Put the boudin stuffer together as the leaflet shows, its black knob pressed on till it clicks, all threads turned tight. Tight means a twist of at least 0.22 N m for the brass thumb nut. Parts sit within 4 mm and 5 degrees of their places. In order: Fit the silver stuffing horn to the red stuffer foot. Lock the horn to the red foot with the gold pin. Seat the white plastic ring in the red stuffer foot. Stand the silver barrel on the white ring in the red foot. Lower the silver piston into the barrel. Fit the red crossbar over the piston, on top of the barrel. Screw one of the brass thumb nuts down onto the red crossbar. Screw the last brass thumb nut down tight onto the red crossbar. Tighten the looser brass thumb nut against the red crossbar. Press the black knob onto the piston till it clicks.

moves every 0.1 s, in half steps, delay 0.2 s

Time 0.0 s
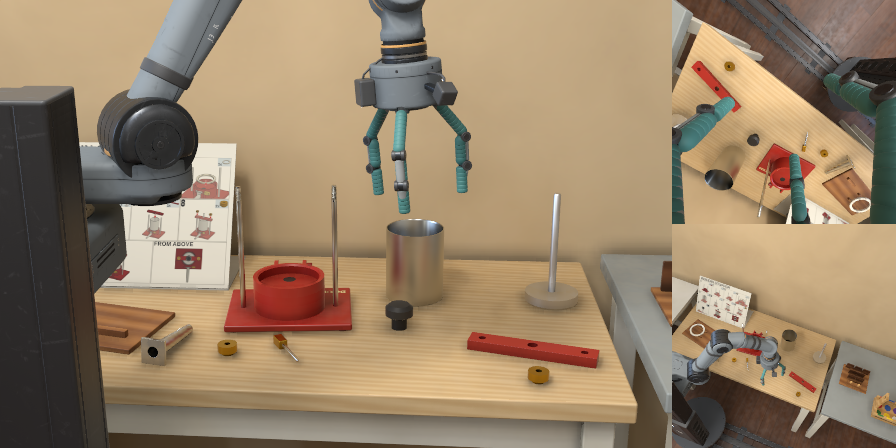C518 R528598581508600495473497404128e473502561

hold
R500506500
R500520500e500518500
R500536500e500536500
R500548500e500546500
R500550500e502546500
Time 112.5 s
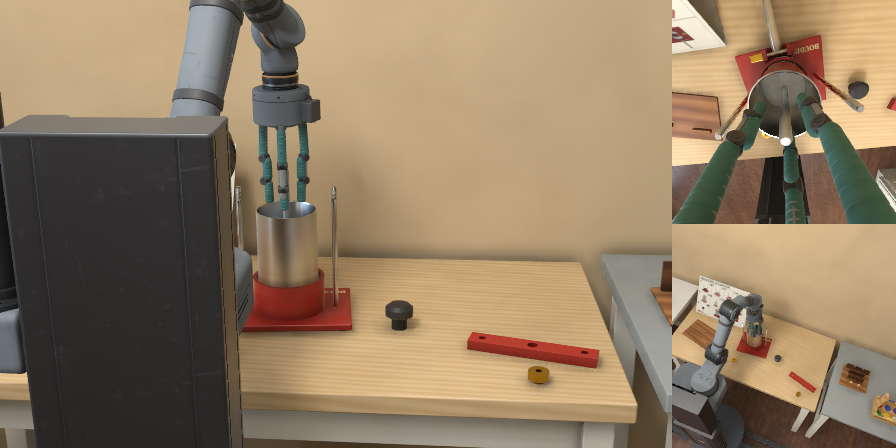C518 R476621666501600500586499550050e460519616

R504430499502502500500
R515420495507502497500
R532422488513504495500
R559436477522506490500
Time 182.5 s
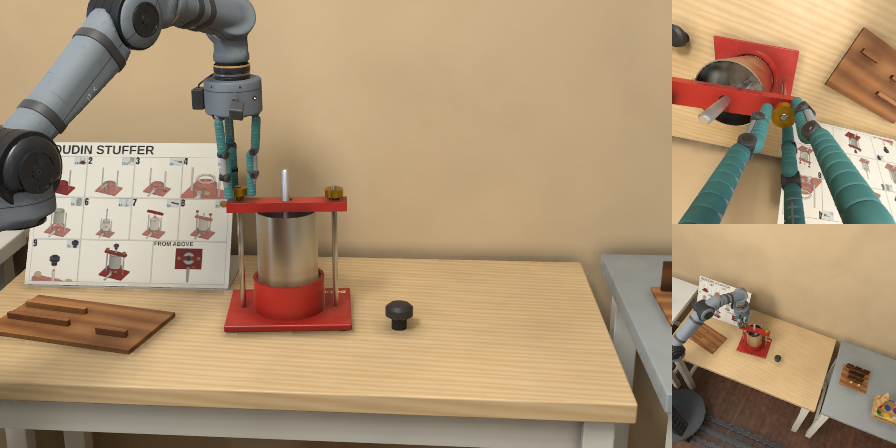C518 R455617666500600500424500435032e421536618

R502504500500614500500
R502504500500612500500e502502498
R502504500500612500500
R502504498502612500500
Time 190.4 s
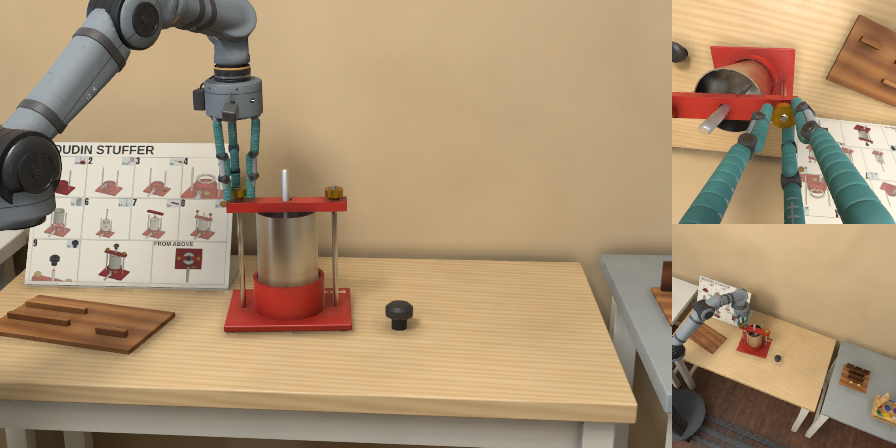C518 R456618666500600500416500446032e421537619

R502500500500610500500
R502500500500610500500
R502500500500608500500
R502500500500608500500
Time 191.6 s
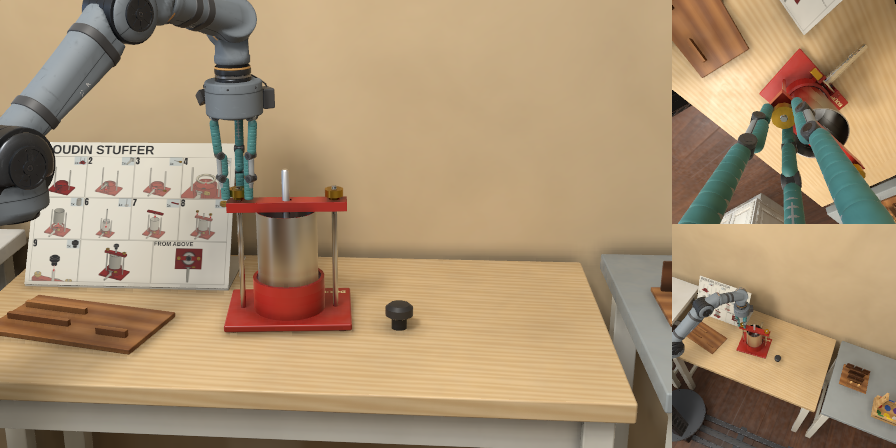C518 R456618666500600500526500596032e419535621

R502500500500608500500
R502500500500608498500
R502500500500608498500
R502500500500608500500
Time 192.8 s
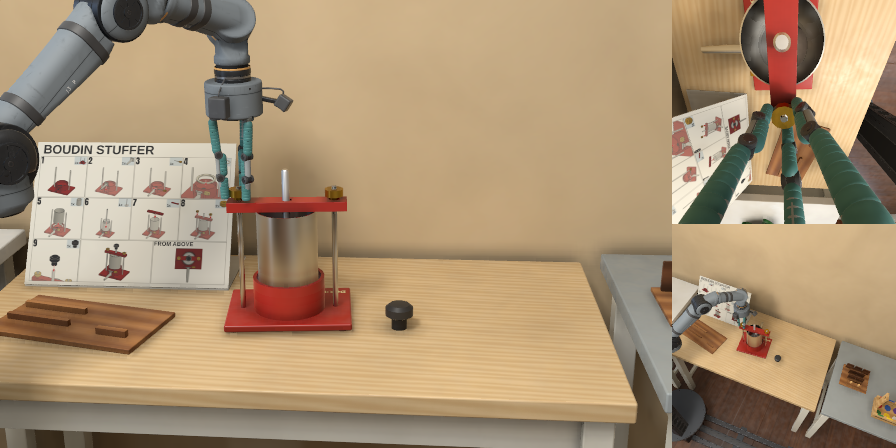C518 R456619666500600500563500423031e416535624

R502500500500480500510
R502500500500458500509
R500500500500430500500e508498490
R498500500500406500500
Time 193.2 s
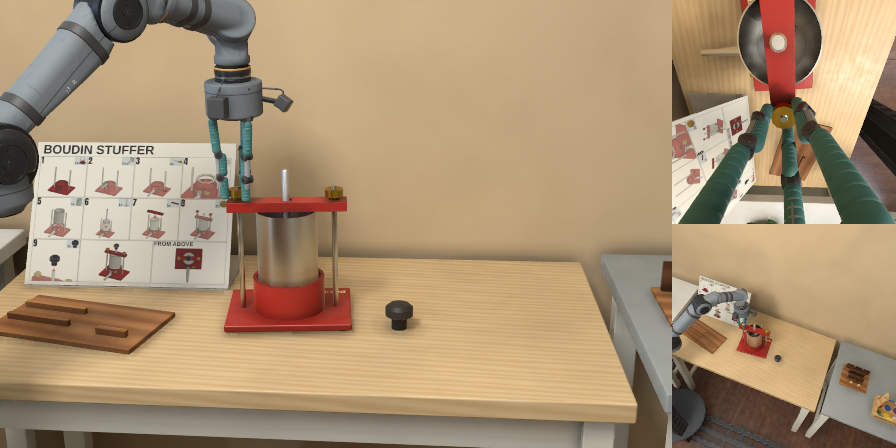C518 R456618666500600500570500428037e416535624

R500500498500394500500
R498500500500392500500
R498500502500392500500
R500500500500392500500
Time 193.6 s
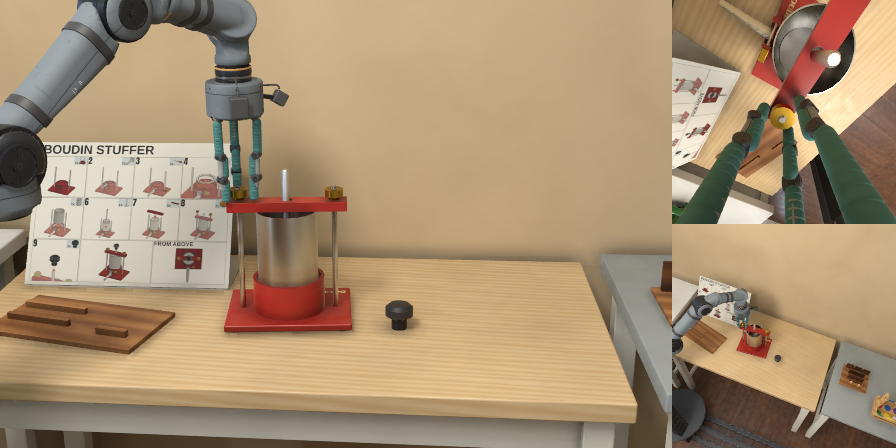C518 R456618666500600500599500489041e418534622

R502500500500392500500
R500500500500392500500
R498500500500392500500
R500500500500392500500
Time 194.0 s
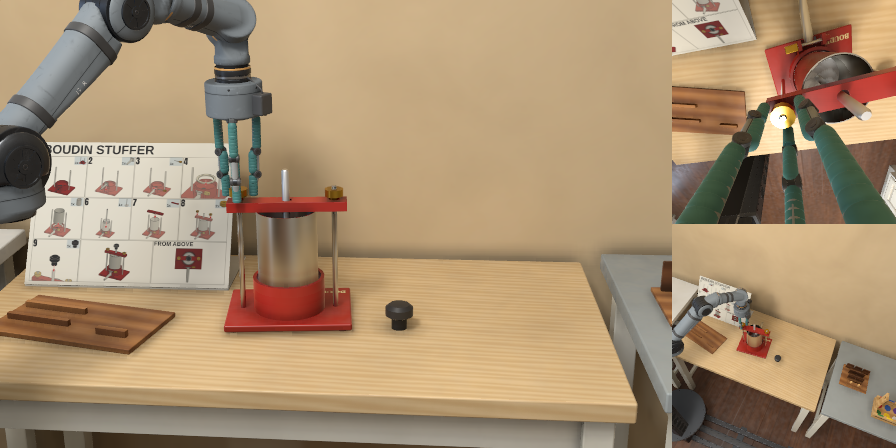C518 R456618666500600500577500564041e419534621

R500500500500392500500
R500500500500392500500
R500500500500392500500
R500500500498392500500
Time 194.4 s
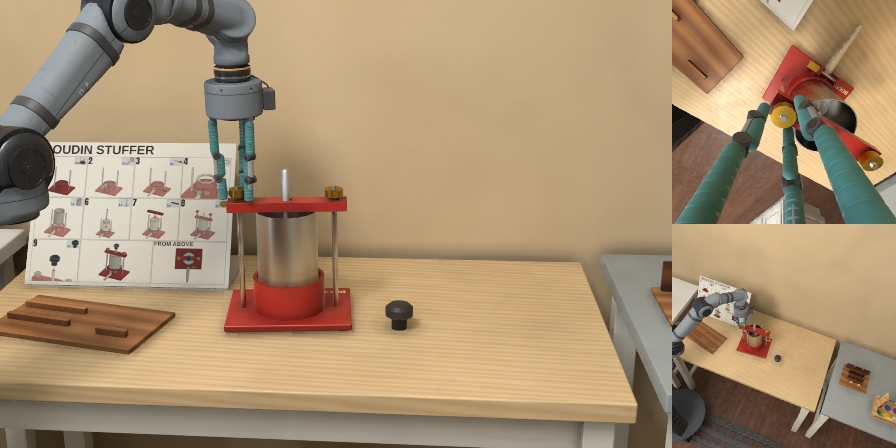C518 R456618666501600500507500600041e419535620

R500500500498392500500
R500500500500392500500
R500500500500392502500e509508492
R500500500500392500500
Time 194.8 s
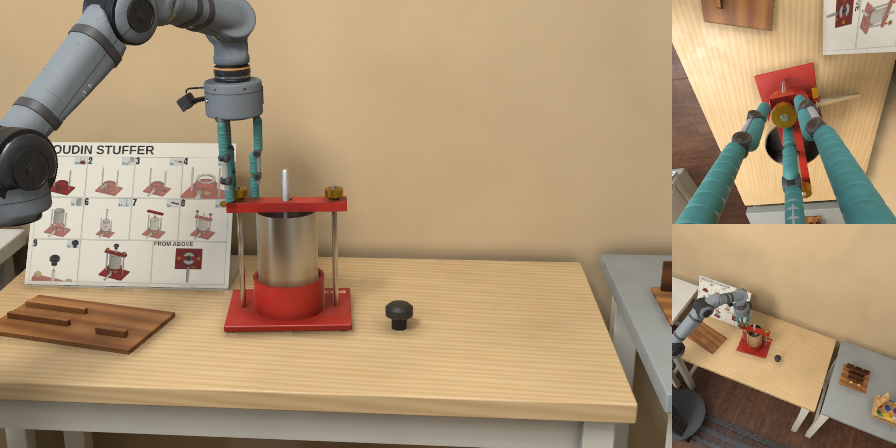C518 R456618666501600500433501574041e420535620

R500502500500392500500
R498500500500392500500
R500500500498392500500
R502500500498392500500
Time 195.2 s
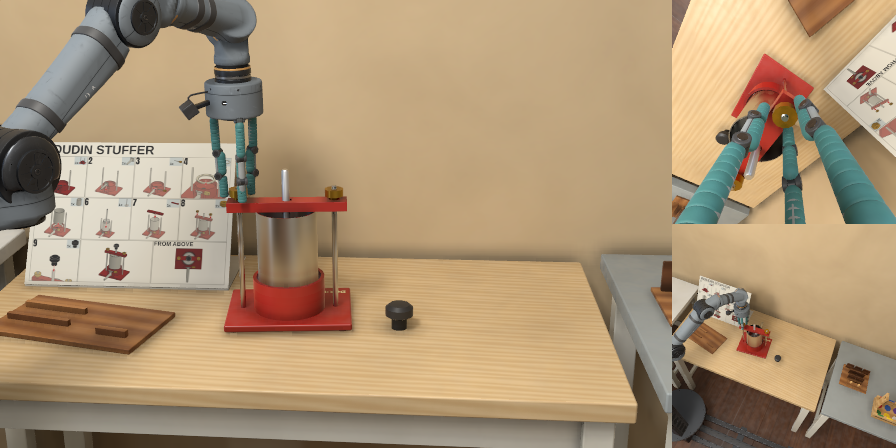C518 R456619666500600500400500503041e421536619

R500502500500392500500
R500500500500392500500
R500498500500392500500
R500500500500392500500
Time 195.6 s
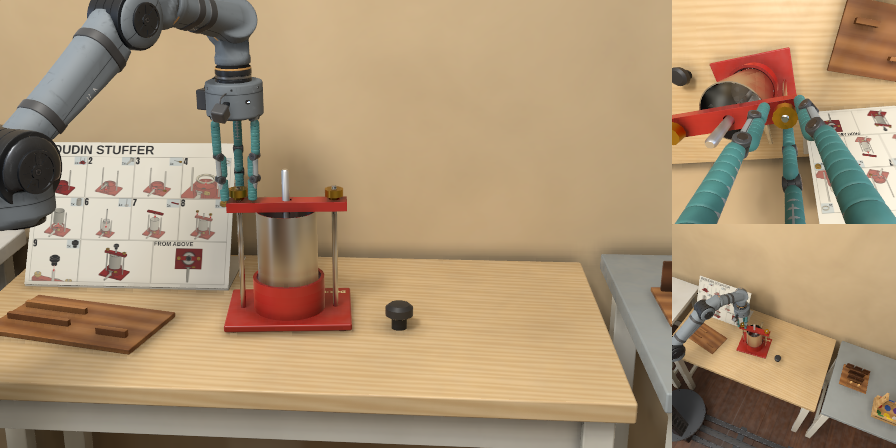C518 R456619666500600500428500430041e422537618

R500500500500392500500
R500500500500400500500
R500500500500438500500
R500500500500476500500
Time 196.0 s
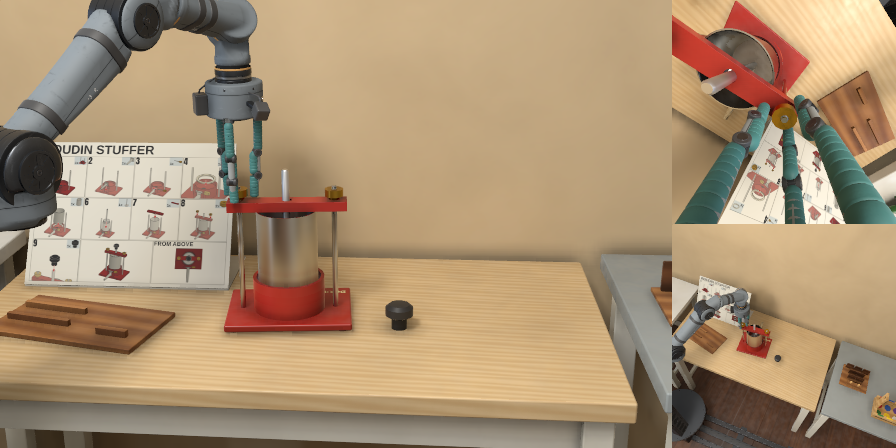C518 R456618666500600500500500400041e422537618

hold
hold
hold
hold
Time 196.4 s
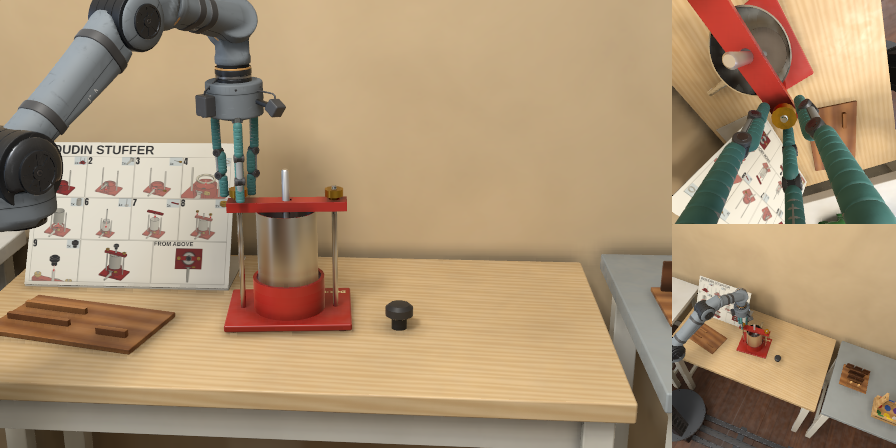C518 R456618666500600500519500402041e422537618

hold
R498500500
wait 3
R500500500500518500484
R500500500500540500500e502502498
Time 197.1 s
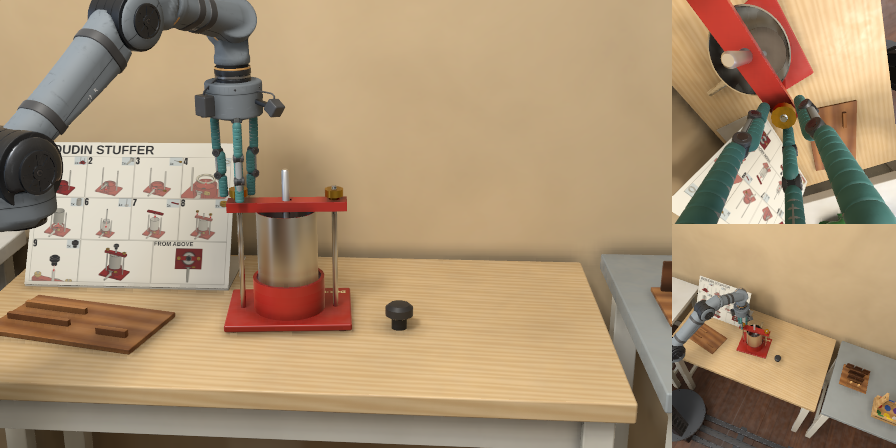C518 R455618666500600500518500402041e422537618

R498500500500570500500
R500500500500594500500
R498500500500606500500
R498500500500608500500
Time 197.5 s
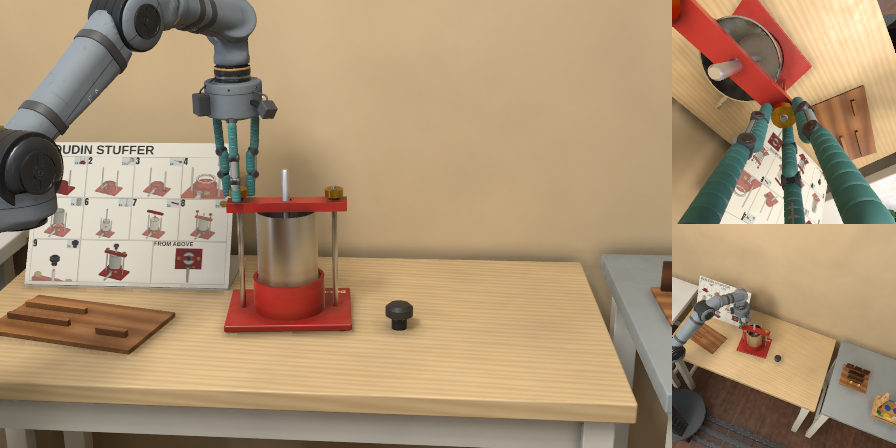C518 R456618666500600500480500402033e422537618

R498500500500608500491
R498500500500608500500e502502500
R500500500500608502500
R500500500502608502500
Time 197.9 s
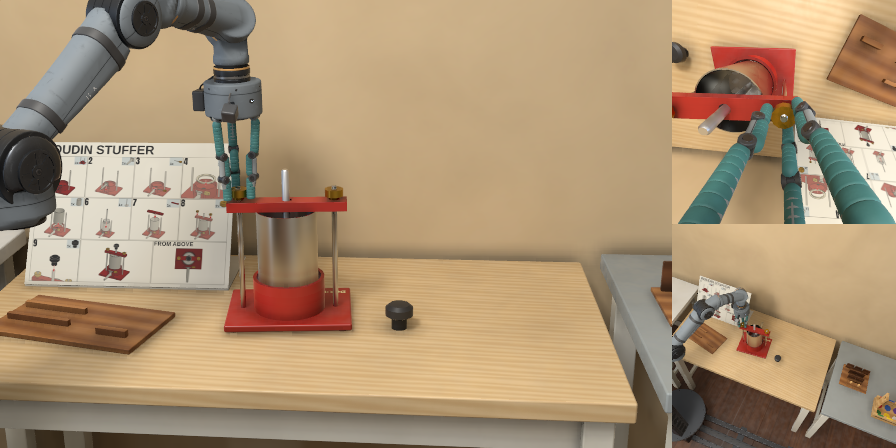C518 R455618666501600500416501446032e421537619

R500500500500608500500
R498500500500608500500
R498500500500608500500
R498500500500608500500
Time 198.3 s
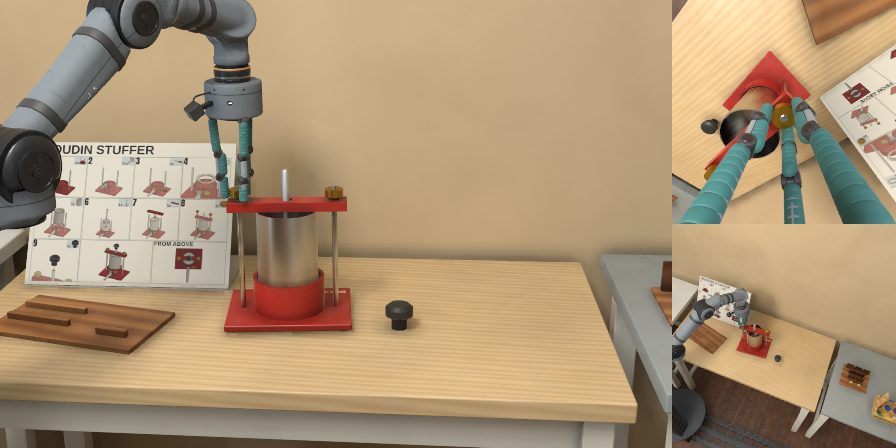C518 R455619666500600500405500532032e421536619

R500500500502608500500
R500500500502608500500
R500498500500608500500
R498498500500608500500
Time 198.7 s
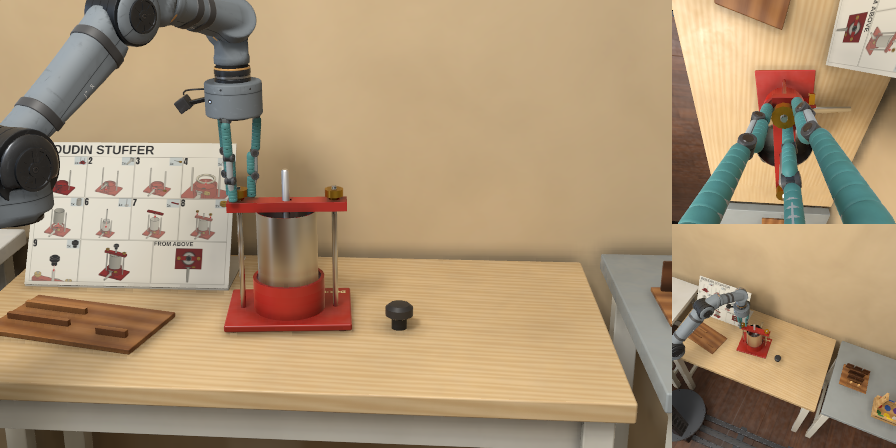C518 R455619666500600500448500586032e420535620

R498498500500608500500
R498498500500608500500e498500500
R500498500500610500500
R500498500500610500500
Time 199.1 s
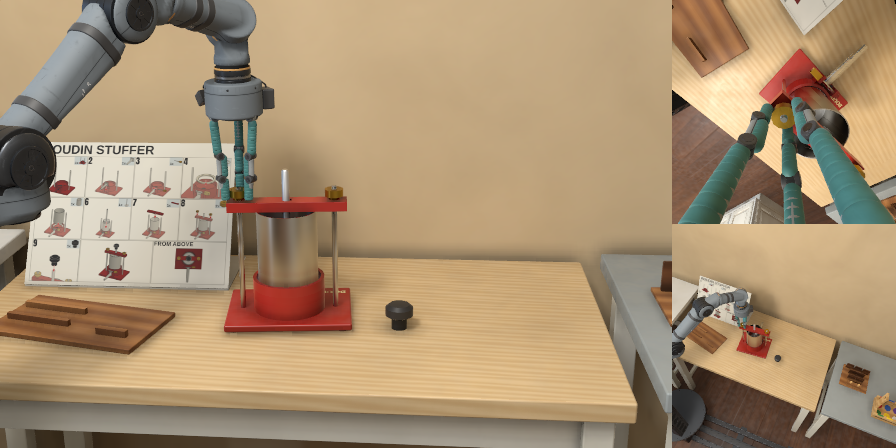C518 R455619666500600500526500597032e419535621

R498498500500608500500
R498498500500608500500
R498498500500608500500
R498498500500608500500
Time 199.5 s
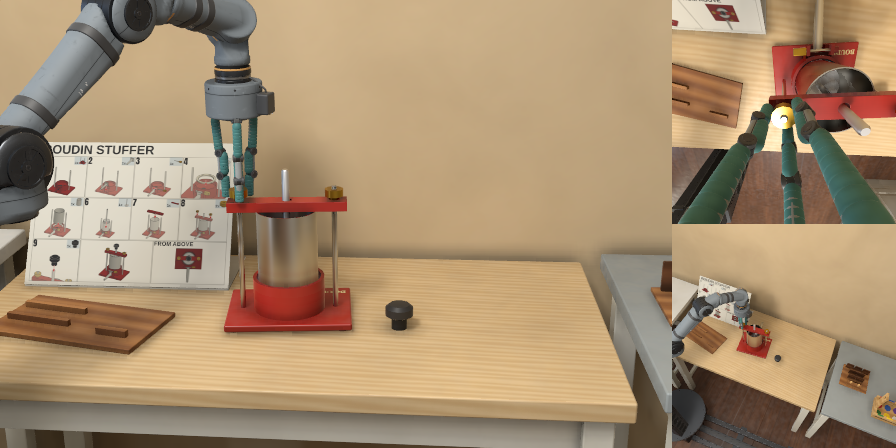C518 R456619666500600500588500548032e418534622

R498498500500608500500
R498498500500608500500
R498498500500608500500
R498498500500600500500
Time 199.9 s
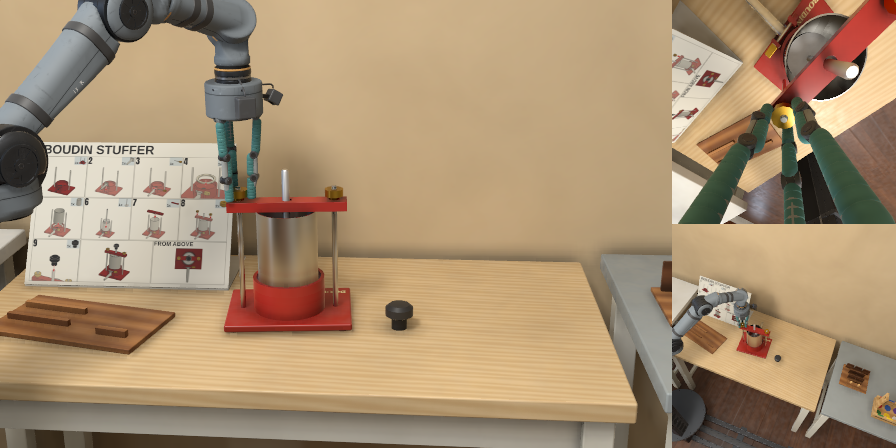C518 R456619666500600500595500470032e417534623

R498498500500564500500
hold
hold
hold
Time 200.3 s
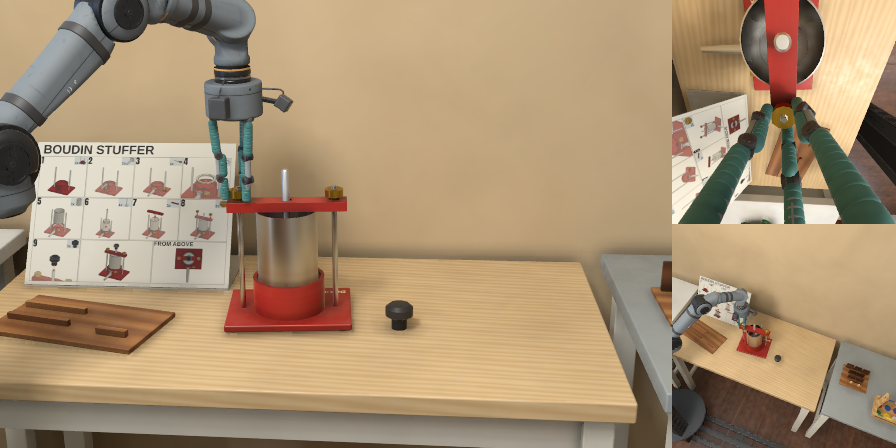C518 R456619666500600500563500423032e415534624

R498498500500482500510
R498498500500460500509
R500498500500430500500e510498490
R502500498500406500500
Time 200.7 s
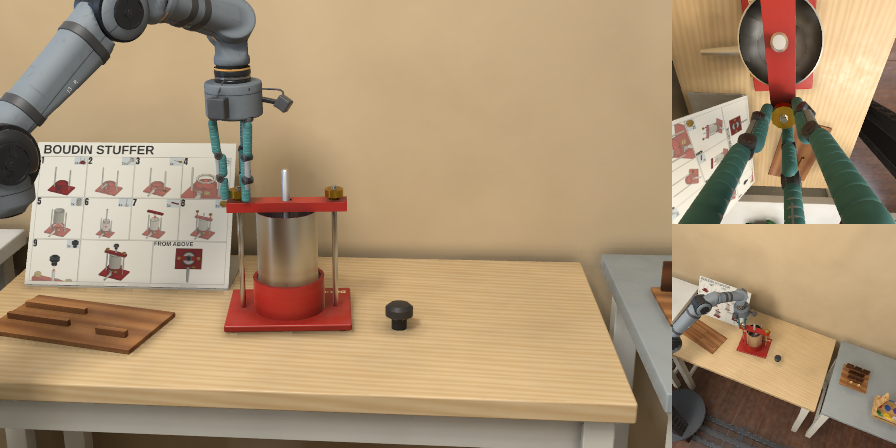C518 R455619667500600500570500428035e416534624

R504500497500394500500
R500500500500392500500
R498500500500392500500
R500500500500392500500
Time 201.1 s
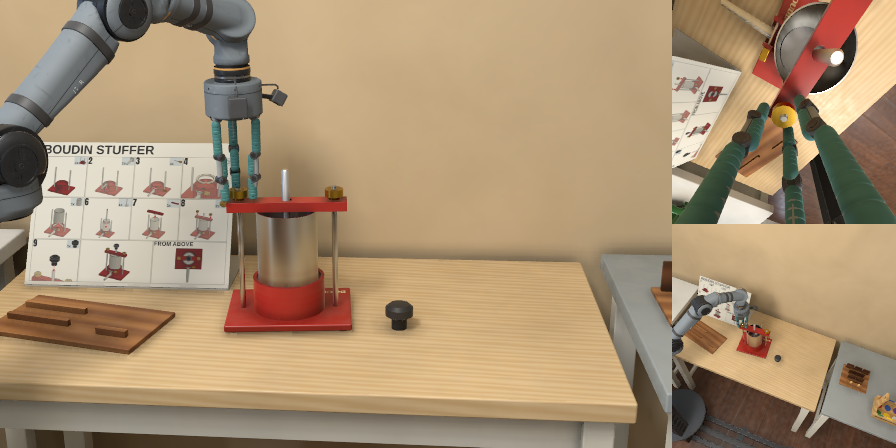C518 R456618666500600500599500490041e418534622

R502500500500392500500
R500500500500392500500
R500500500500392500500
R500500500500392500500
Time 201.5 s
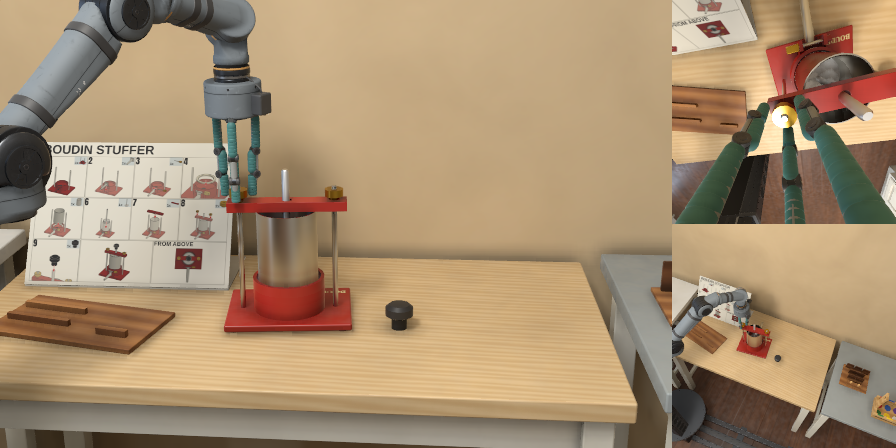C518 R455618666500600500577500564041e419534621

R502500500500392500500
R500500500500392500500
R500500500500392500500
R500500500500392500500
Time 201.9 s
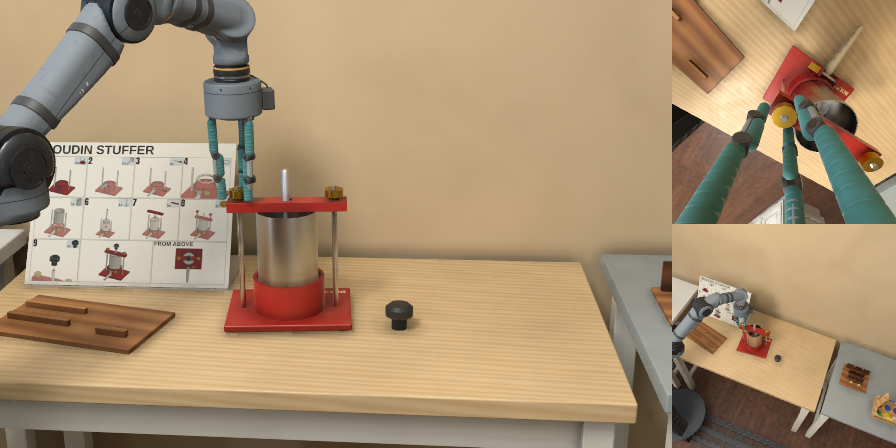C518 R455618666500600500497500600041e419535620

R500500500500392500500
R500500500500392500500
R500500500498392500500e509512494
R500500500498392500500
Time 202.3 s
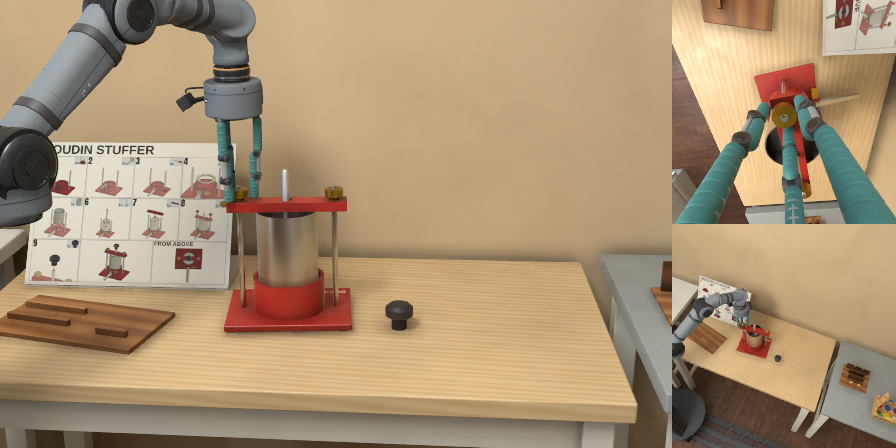C518 R455618666500600500433500574041e420535619

R500502500500392500500
R500500500500392500500
R498500500500392500500
R500500500500392500500
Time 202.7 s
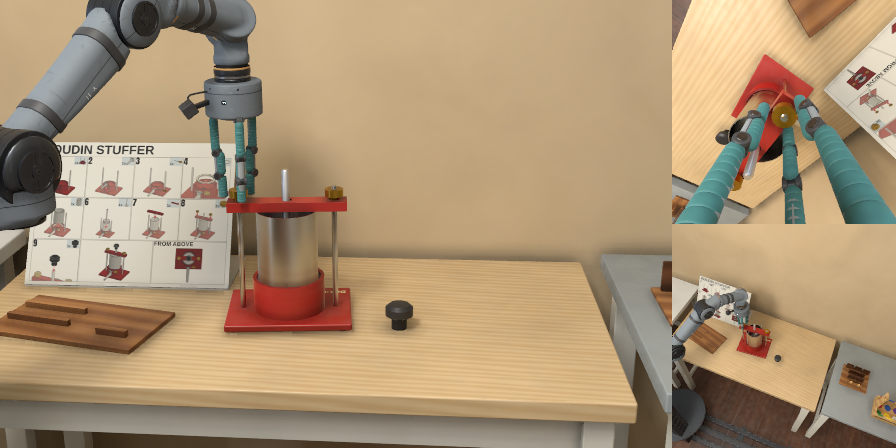C518 R455619666501600500400501503041e421536618

R500500500498392500500
R500500500498392500500
R500500500500392500500
R500500500500392500500
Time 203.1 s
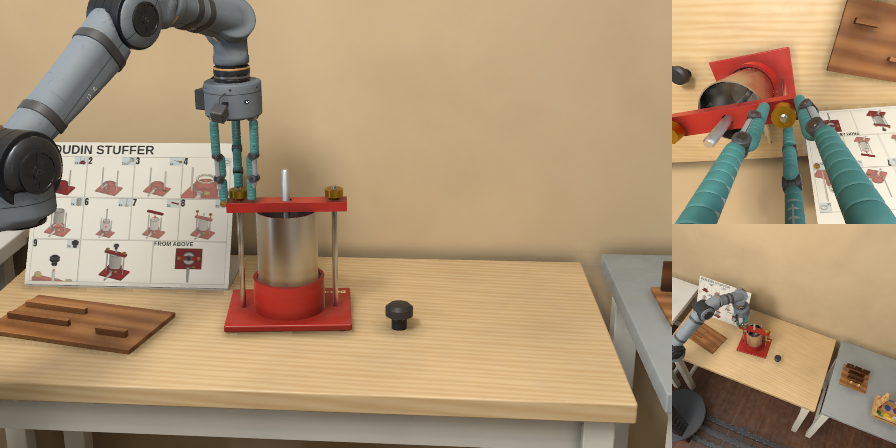C518 R455618666500600500429500430041e422537619

R500500498500392500500
R500500500500400500500
R502500500500438500500
R500500500500478500500
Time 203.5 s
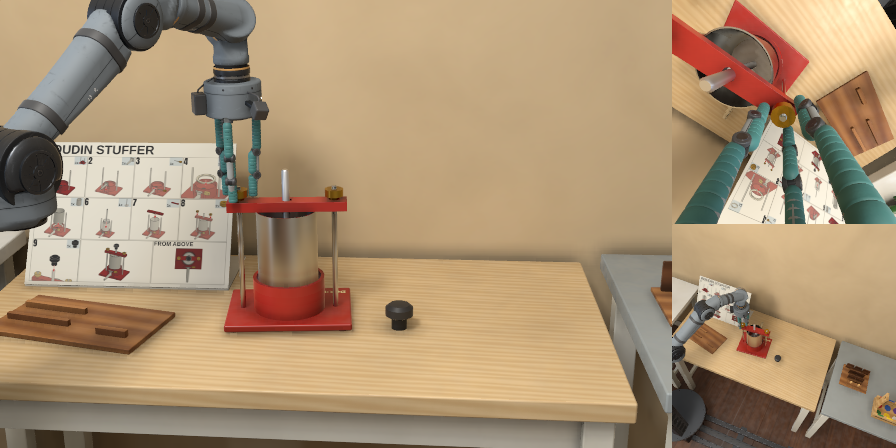C518 R455618666500600500509500400041e422537618

R500500500
R500500500500500500500
hold
R500500500500504500484
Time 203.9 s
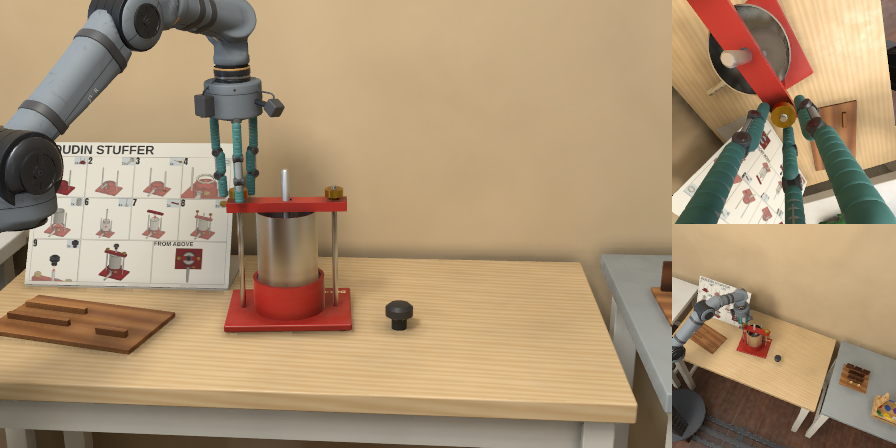C518 R455618666500600500519500402041e422537618

R500500500500518500500
R500500500500538500500
R500500500500568500500e502504500
R500500500500594500500
R500500500500606500500
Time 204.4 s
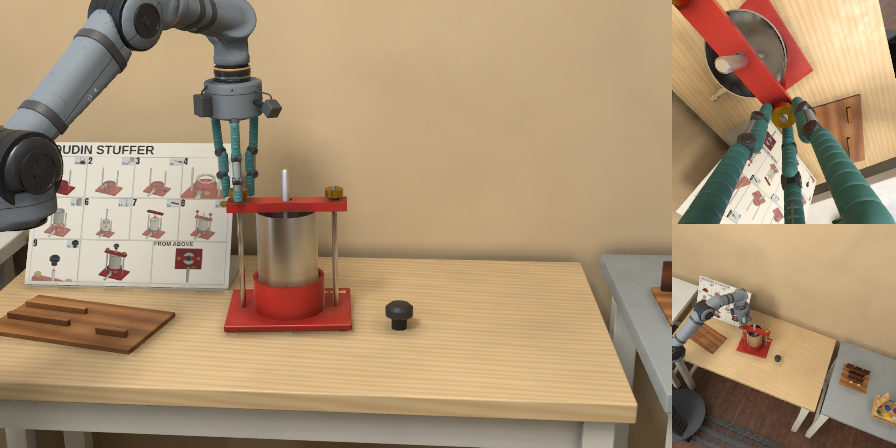C518 R455618666500600500498500400033e422537618

R500500500500608500500
R500500500500608500490
R500500500500608500500
R500500500500608500500
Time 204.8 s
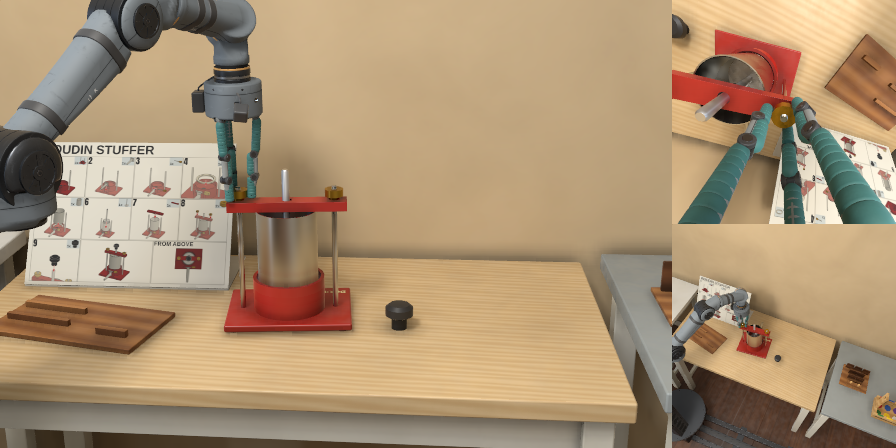C518 R456619666500600500422500437032e422537619

R500500500500608500500
R500500500500608500500e500500498
R500498500502608500500
R500498498502608500500
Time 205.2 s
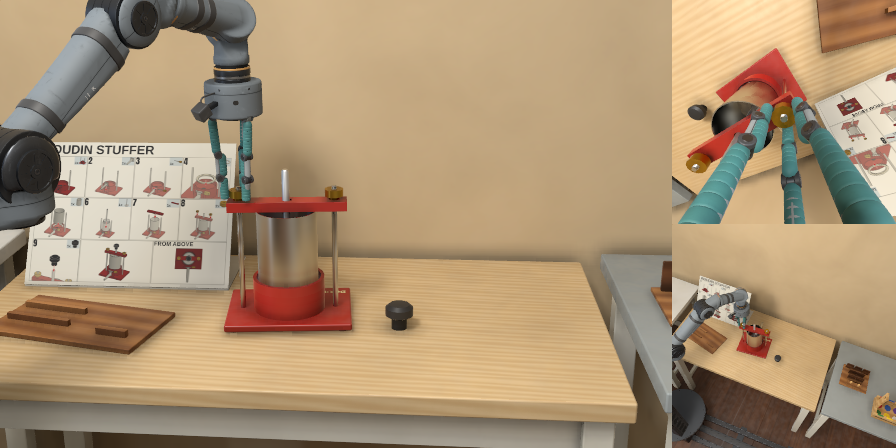C518 R456619666500600500400500502032e421536619

R500498500500608500500
R500498500500608500500
R500498500500608500500
R500498500502608500500
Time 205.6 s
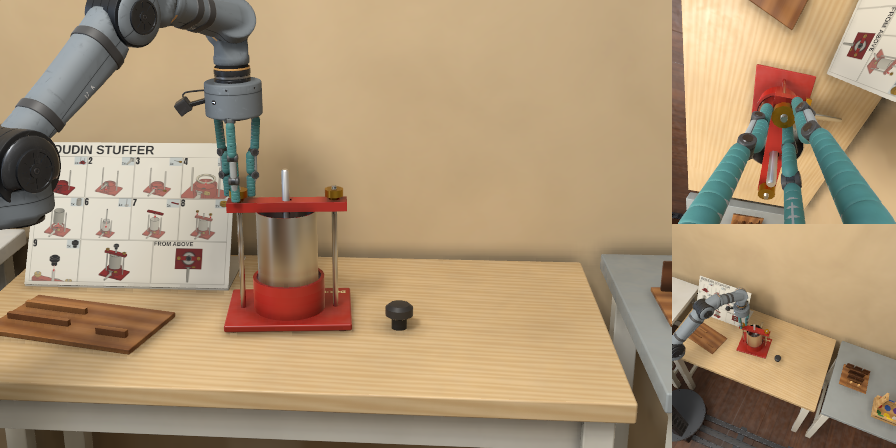C518 R456619666500600500432500573032e420536620

R500498500502608500500
R500498500500608500500
R500498500500608500500e500500500
R500498500500608500500
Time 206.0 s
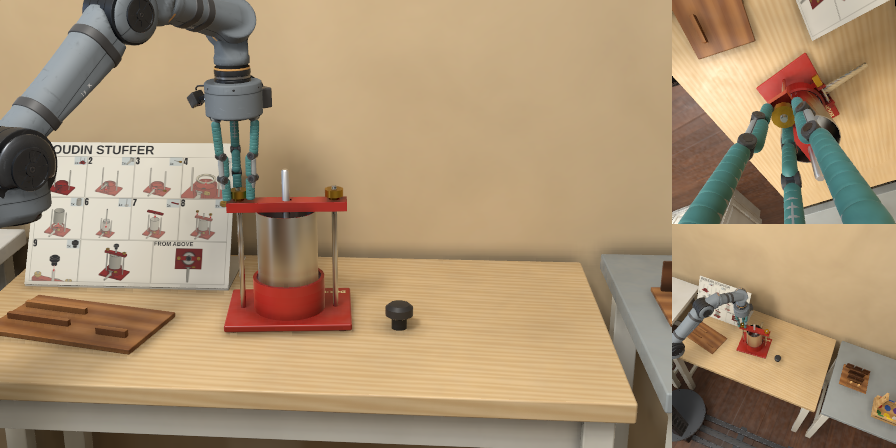C518 R456619666500600500506500600032e419535621

R500498500500608500500
R500498500500608500500
R500498500500608500500
R500498500500608500500
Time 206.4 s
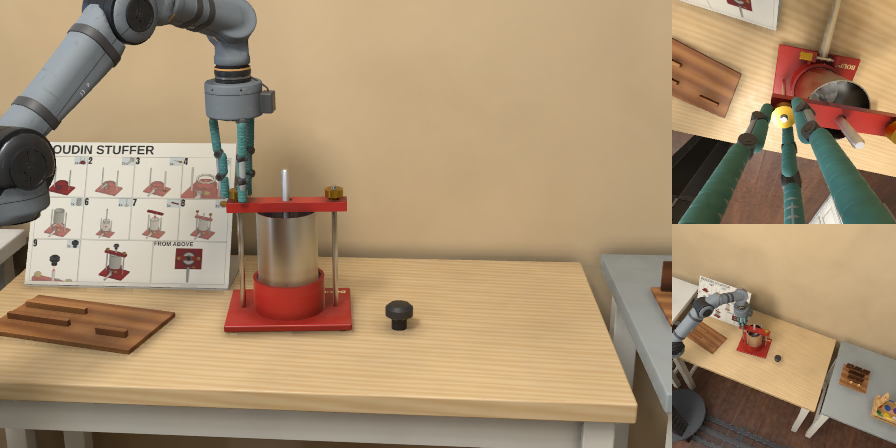C518 R456619666500600500576500565032e419535621

R500498500500608500500
R500498500500608500500
R500498500500608500500
R500498500500608500500
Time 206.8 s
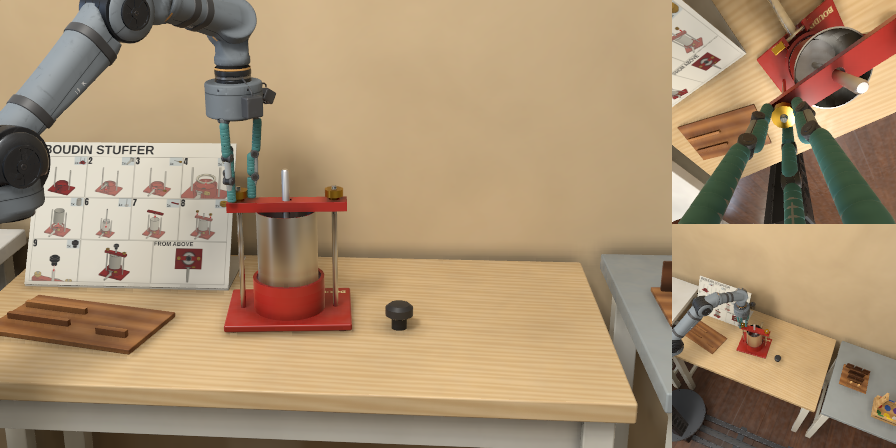C518 R456619666500600500598500481032e417535623

R500498500500600500500
R500498498500564500500
hold
R500498498500504500500
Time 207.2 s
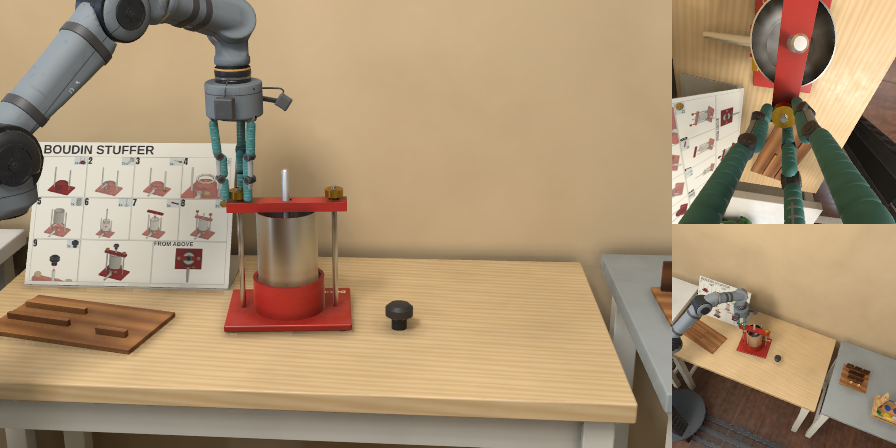C518 R456619666500600500567500426032e416535624

hold
hold
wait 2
R500498498500482500510
R500498498500460500509e507496493
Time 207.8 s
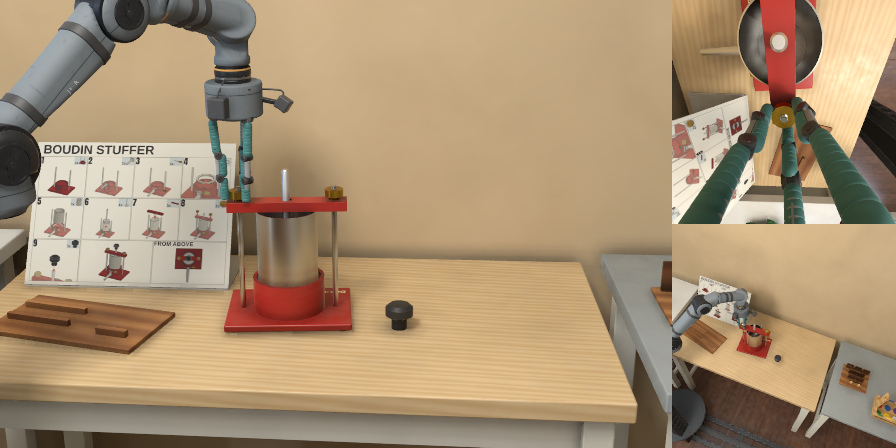C518 R456619666500600500564500423032e416535624

R500498500500430500500
R500500500500406500500
R498500500500394500500
R498500502500392500500
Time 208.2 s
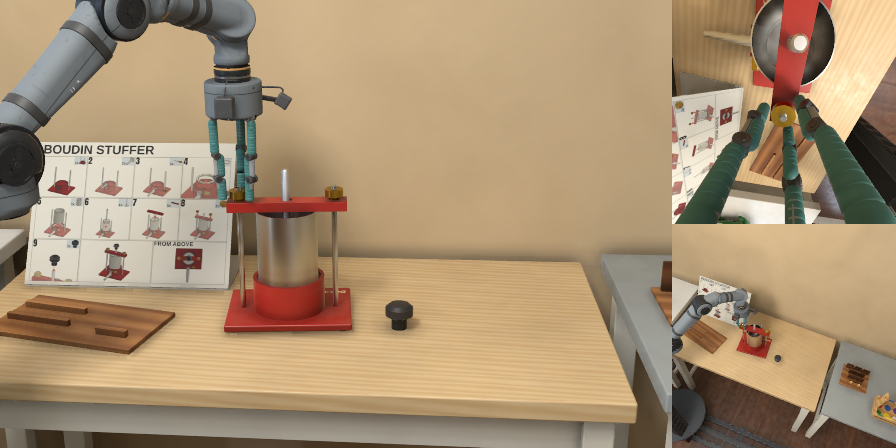C518 R456618666500600500588500453041e417534623

R500500500500392500500
R502500500500392500500
R500500500500392500500
R500500500500392500500
